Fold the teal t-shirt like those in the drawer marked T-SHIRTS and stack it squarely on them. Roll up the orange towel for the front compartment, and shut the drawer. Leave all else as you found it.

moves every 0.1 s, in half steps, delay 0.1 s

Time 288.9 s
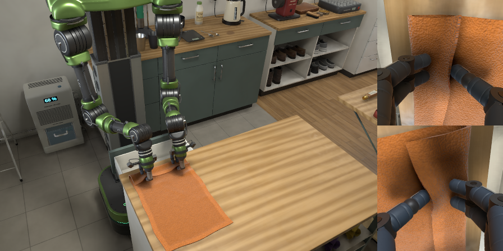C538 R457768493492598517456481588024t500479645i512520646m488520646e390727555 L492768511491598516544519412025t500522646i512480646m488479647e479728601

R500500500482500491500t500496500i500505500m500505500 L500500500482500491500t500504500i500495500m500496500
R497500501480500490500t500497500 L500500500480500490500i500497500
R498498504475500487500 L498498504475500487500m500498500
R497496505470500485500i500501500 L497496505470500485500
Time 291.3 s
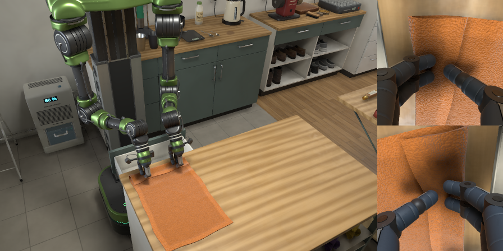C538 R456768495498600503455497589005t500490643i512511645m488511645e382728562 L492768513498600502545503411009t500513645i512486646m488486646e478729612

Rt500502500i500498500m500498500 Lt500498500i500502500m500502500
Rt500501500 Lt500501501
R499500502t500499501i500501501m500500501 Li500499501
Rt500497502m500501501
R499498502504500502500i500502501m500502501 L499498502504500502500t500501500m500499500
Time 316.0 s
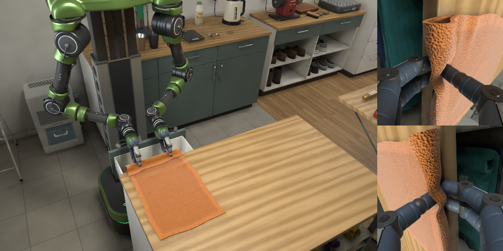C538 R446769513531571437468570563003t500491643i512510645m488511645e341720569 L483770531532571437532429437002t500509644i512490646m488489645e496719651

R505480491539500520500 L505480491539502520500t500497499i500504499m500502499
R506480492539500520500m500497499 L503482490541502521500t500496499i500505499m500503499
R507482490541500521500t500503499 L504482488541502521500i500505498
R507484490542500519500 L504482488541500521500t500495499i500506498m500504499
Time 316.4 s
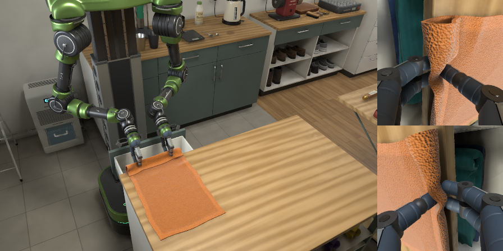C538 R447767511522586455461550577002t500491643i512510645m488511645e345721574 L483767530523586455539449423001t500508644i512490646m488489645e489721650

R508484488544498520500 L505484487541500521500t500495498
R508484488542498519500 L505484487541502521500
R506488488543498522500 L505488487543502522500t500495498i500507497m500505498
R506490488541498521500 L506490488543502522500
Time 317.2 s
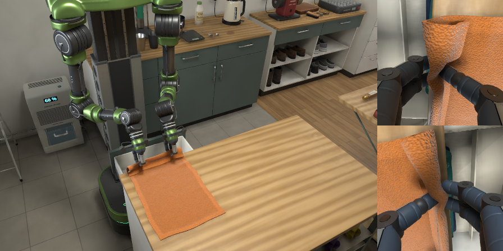C538 R449764508500600501455499589002t500492643i512510645m488511645e371728570 L485764526499600500545501411000t500507644i512490647m488489646e478728625

R508498484541500521500 L508498484540500518500
R509498482541500521500 L509498482540500518500
R508498484539500520500 L508500484541500521500
R508500484539500520500 L508500484541500521500
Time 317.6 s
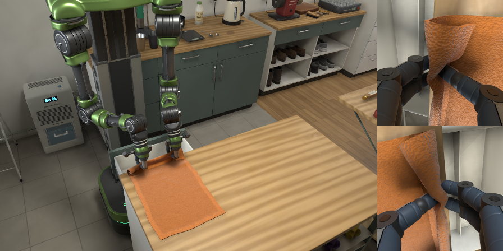C538 R450764506488596524457473586002t500492643i512510646m488511645e385728560 L486764524488596523543526414000t500507643i512490647m488489646e478728609

R507500486537500519500 L508500484539500520500
R507502486537500519500 L507500486537500519500
R507504486536500518500 L507504486536500518500
R507506486536500518500 L506506488536500518500
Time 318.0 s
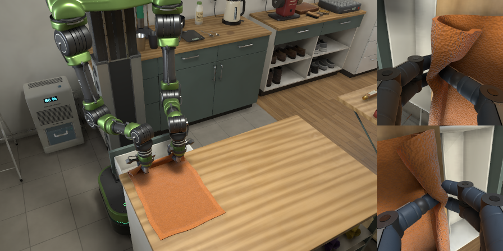C538 R451764503477586545461450577001t500492643i512510646m488511645e395726549 L487764521477586545539550423000t500506643i512490647m488489646e481726593

R506508488536500518500 L506508488536500518500
R505508487536500518500 L506508488536500518500
R505510487536500518500 L506510488536500518500
R506510488534500517500 L506510488533500515500
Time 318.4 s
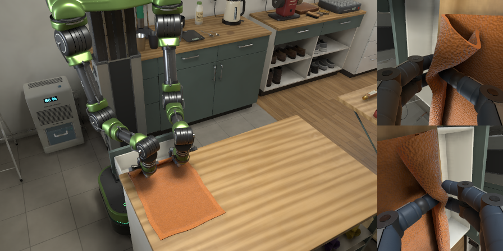C538 R452765501469572562468431564001t500492642i512510646m488511645e404722540 L488765519468572562532569435000t500506643i512490647m488489646e484722581

R504506493525500513500 L504508493523500512500
Rt500502500
R499500502 L499500502504500502500
hold
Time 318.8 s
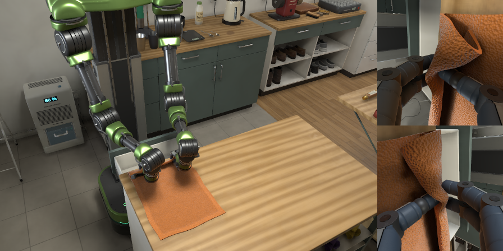C538 R453766500463558572474419552001t500493642i512510646m488511645e410718532 L489767518463559572526581447000t500506643i512490647m488489646e487718572

Rt500502499i500495498m500496499
hold
hold
hold
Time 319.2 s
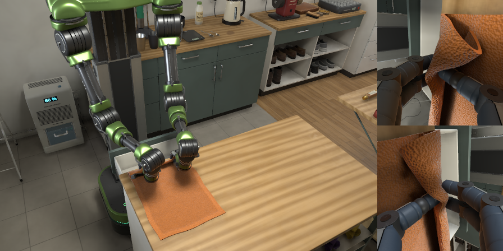C538 R453766500463558572474419552001t500493643i512510646m488511645e410718532 L489766518464559572527581447000t500506643i512490647m488489646e487718572

R499496502486500493500 L499496502488500494500
R499494502473500486500 L499494502473500486500t500497499i500507497m500505498
R499492502463500481500 L499492502463500481500t500499500i500505498m500504499
R499492502459500479500 L499492502459500479500t500505501i500500499m500499500
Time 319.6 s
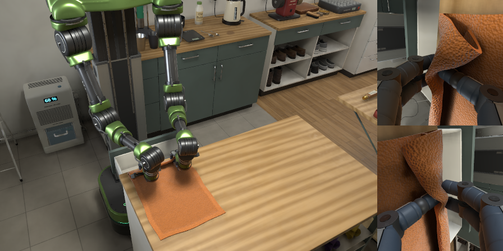C538 R453766500465564569471423557001t500492643i512510646m488511645e408719534 L489766517465564569529577443000t500506643i512490647m488489646e486719574

R499494502459500479500t500501501i500497499m500498500 L499494502459500479500t500508502i500497499m500498500
R500496500459500479500t500495502i500502500m500502501 L502494501461500480500t500509502i500495500m500496500
R500496500461500480500t500492502i500505500m500505501 L500496500461500480500t500508502i500494501m500496501
R500496500461500480500t500491502i500506501m500506501 L500496500461500480500t500506501i500495501m500495501
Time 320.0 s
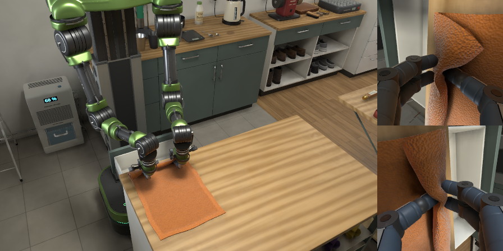C538 R453766499474582551463442573003t500491644i512510646m488511646e401724543 L489766517474582551537557427008t500513645i512488646m488487646e483724586

R498496499466500483500t500492501i500507501m500506501 L500496500464500482500t500504500i500496500m500496500
R501498498470500485500 L501498498469500486500t500503500i500496500m500496500
R502500496475500487500t500495500i500505500m500505500 L502500496474500489500t500503500i500496500m500496500
R503502495477500488500i500504500 L503502495477500488500t500503500i500496500m500496500
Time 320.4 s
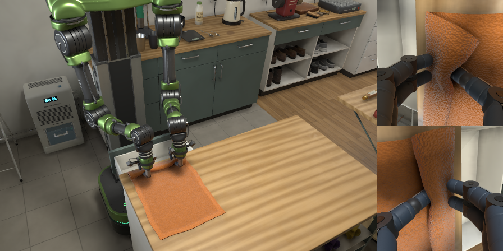C538 R454765498483593533458463583019t500481645i512517647m488517647e394727551 L490766516483593533542537417020t500519646i512482647m488482647e480727596

R502502496477500488500t500496500i500505500m500505500 L503502495477500488500t500504500i500496500m500496500
R502502496477500488500t500497500m500504500 L502502496477500488500m500497500
R500502500477500488500t500495500i500505500m500505500 L501502498477500488500t500505500i500495500m500495500
R500502500477500488500 L499502502477500488500
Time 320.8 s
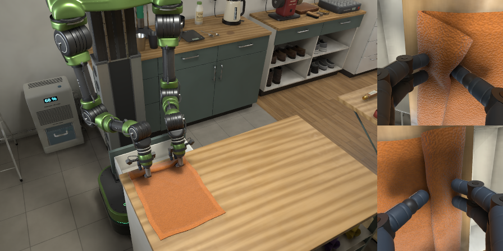C538 R455766497490597520456477587028t500477645i512522647m488522647e389728556 L490766515490597520544522413028t500523646i512478647m488478647e479728603

R499500502473500486500 L499500502473500486500
R498498504468500484500t500499500i500501500 L498498504468500484500t500501500i500499500m500499500
R496496507464500482500t500501500 L496496507466500483500
R495494509464500482500t500501500i500499500 L495494509464500482500t500499500
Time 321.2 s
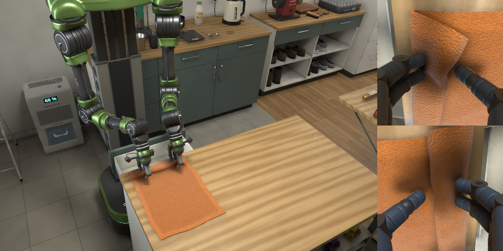C538 R455766497497600506455494589035t500473646i512526647m488525647e382728562 L491767514497600505545506411035t500527646i512474647m488474647e478728611

R495492509464500482500m500499500 L495492509463500481500
R495492509466500483500 L495490509464500482500
R496494507475500487500 L496492507475500487500
hold
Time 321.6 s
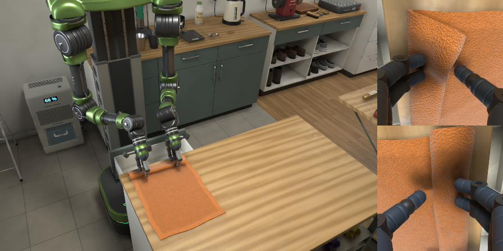C538 R454765497507599485456516588034t500474645i512525647m488525647e372728569 L490766515508598484545482412034t500526646i512474647m488474647e478728624

hold
hold
Rm500501500
hold
